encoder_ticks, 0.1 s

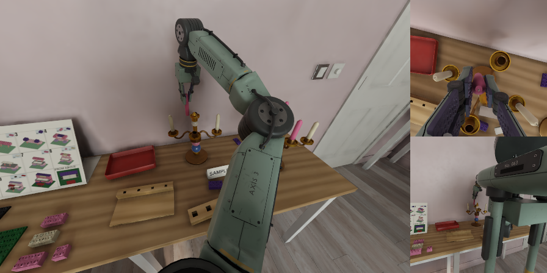R joints 46 115 -71 65 104 -99 11, 842 -69 335, 29 9 -95, 27 -96 -1, 17. Torso joints 576. Base. Camera 241 -19 561, 78 -18 -59, -22 -98 0
2568,3361,1238,2785,3229,919,2174,17,576,0,0,2048

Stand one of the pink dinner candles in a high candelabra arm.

2522,3370,1183,2682,3201,936,2195,12,577,0,0,2048
